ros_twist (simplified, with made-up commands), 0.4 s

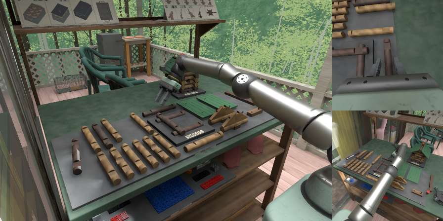R 776 127 73, 0 61 -79, 100 1 0, 37. Camera -55 643 504, 75 -50 -44, -55 -83 0

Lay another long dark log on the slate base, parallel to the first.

twist: {linear: {x: 0.001, y: 0.001, z: -0.026}, angular: {x: 0.00, y: 0.00, z: 0.00}}
gripper: {position: 0.037}
